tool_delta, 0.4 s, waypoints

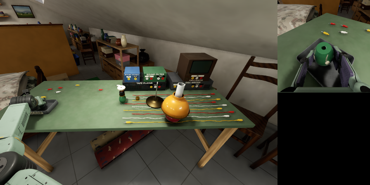R -690 474 539, -52 57 63, 77 0 63, 52. Base. Camera 1309, 0 58 82, 100 0 0

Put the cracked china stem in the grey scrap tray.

R487500509500500500496 B500500500
